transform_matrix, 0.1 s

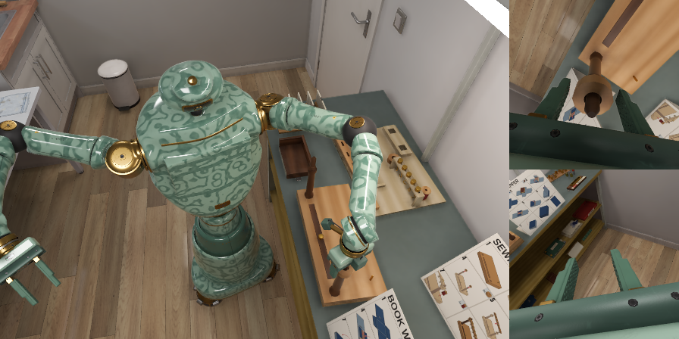R 364 -495 393, 77 36 -53, 42 -91 0, 46. L 565 226 248, 2 -2 -100, -10 100 -3, 65. Base. Camera 821 -115 1173, -58 21 -79, 40 92 -4
right matrix: 0.484 0.421 0.767 0.364 0.222 -0.907 0.358 -0.495 0.847 -0.003 -0.532 0.393; gripper: 0.046
left matrix: -0.995 -0.096 0.025 0.565 -0.097 0.995 -0.024 0.226 -0.022 -0.026 -0.999 0.248; gripper: 0.065
base: 0.000 0.000 0.000

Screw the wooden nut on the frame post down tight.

right matrix: 0.483 0.421 0.767 0.364 0.222 -0.907 0.358 -0.495 0.847 -0.003 -0.532 0.393
left matrix: -0.956 -0.293 0.030 0.564 -0.294 0.955 -0.031 0.227 -0.020 -0.038 -0.999 0.249
